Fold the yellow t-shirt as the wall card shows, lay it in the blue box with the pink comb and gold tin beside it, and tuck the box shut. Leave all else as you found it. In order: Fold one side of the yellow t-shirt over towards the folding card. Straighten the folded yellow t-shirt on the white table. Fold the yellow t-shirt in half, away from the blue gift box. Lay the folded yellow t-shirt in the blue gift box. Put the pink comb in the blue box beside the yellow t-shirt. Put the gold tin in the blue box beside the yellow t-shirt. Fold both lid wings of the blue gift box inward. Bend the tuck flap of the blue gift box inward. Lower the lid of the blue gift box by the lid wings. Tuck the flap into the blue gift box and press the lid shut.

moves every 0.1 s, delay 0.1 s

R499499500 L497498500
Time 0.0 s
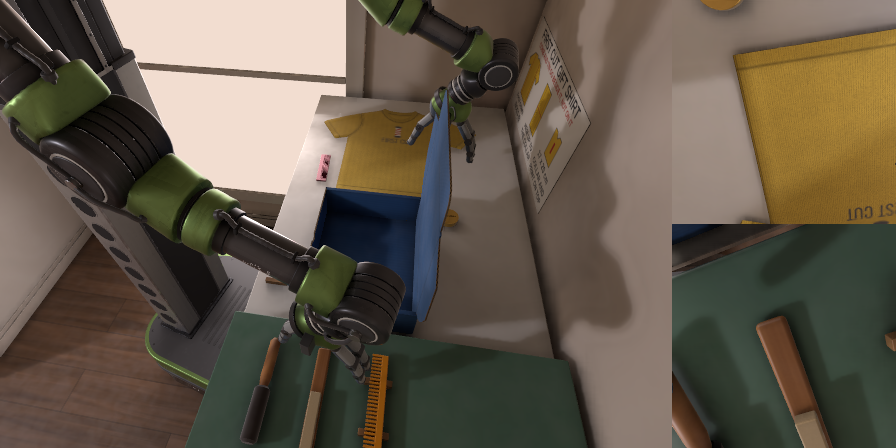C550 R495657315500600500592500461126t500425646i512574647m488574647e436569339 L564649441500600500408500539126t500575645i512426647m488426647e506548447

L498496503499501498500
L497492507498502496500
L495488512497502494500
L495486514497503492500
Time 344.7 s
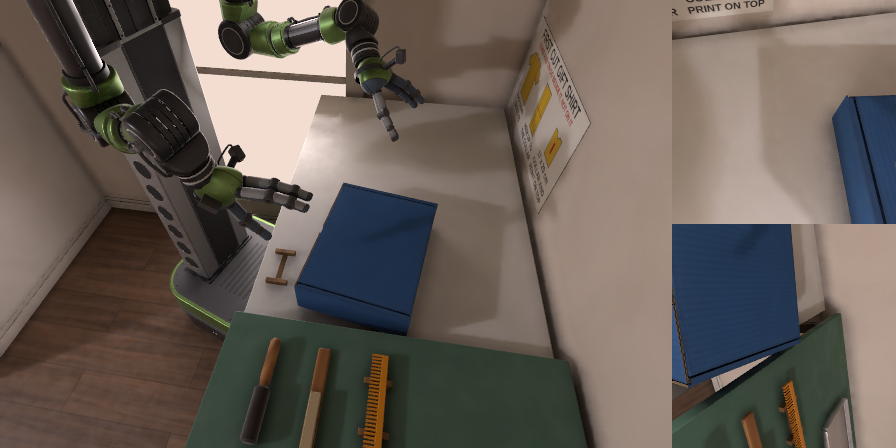C550 R477624361581558491556419481126t500425646i512574647m488574647e385610419 L539627440563571468456500410126t500575645i512426646m488426646e438610512

hold
hold
hold
hold
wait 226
done
